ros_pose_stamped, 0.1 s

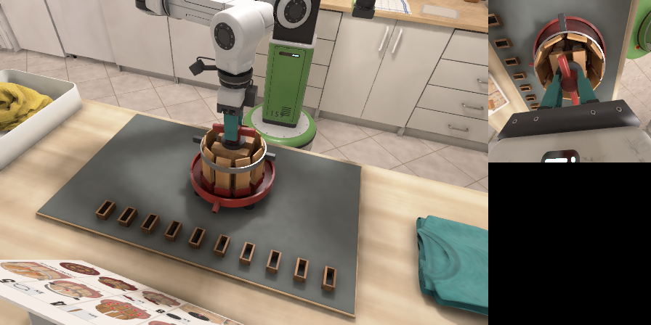R 750 -44 184, 0 0 -100, -100 -1 0, 32. Base. Camera 1292 97 614, -71 -15 -69, -25 97 5
pose: {position: {x: 0.7495, y: -0.0440, z: 0.1836}, orientation: {x: 0.709, y: -0.705, z: -0.001, w: 0.002}}
gripper: {position: 0.0315}
base: {forward: 0.0000, left: 0.0000, turn_left: 0.000}

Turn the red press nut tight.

pose: {position: {x: 0.7501, y: -0.0432, z: 0.1833}, orientation: {x: 0.536, y: -0.844, z: -0.002, w: 0.002}}
gripper: {position: 0.0000}
base: {forward: 0.0001, left: 0.0000, turn_left: 0.000}
